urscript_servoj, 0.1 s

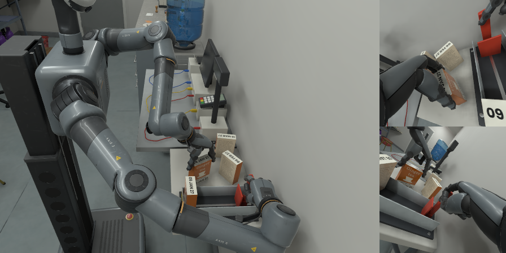R joints 38 62 -37 42 -43 89 76, 583 -386 110, 9 41 -91, 20 88 42, 0, tips 35 78 94, 29 109 121, 6 40 65, -13 38 60. L joints 115 2 -104 91 82 -79 139, 460 -199 100, 0 0 -100, -91 -42 0, 81, tips 17 3 125, 28 -98 126, 6 -92 125, -13 -40 63. Torso joints 698. Camera 267 -865 747, 17 80 -58, 98 -16 6
servoj([0.6696, 1.0779, -0.6429, 0.7275, -0.7520, 1.5614, 1.3255]) # right
rq_move(255) # right
set_thumb([0.035, 0.078, 0.094]) # right
set_index([0.029, 0.109, 0.121]) # right
set_middle([0.006, 0.040, 0.065]) # right
set_ring([-0.013, 0.038, 0.060]) # right
servoj([2.0154, 0.0293, -1.8101, 1.5961, 1.4339, -1.3788, 2.4213]) # left
rq_move(39) # left
set_thumb([0.017, 0.003, 0.125]) # left
set_index([0.028, -0.098, 0.126]) # left
set_middle([0.006, -0.092, 0.125]) # left
set_ring([-0.013, -0.040, 0.063]) # left
set_torso([0.698])

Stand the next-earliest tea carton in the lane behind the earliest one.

servoj([0.6665, 1.0783, -0.6403, 0.7306, -0.7498, 1.5542, 1.3301]) # right
set_index([0.029, 0.110, 0.121]) # right
set_ring([-0.013, 0.037, 0.060]) # right
servoj([2.0404, 0.0627, -1.7725, 1.6136, 1.4514, -1.4032, 2.3905]) # left
rq_move(79) # left
set_thumb([0.017, -0.003, 0.126]) # left
set_index([0.028, -0.096, 0.127]) # left
set_middle([0.006, -0.082, 0.124]) # left
set_ring([-0.013, -0.040, 0.060]) # left
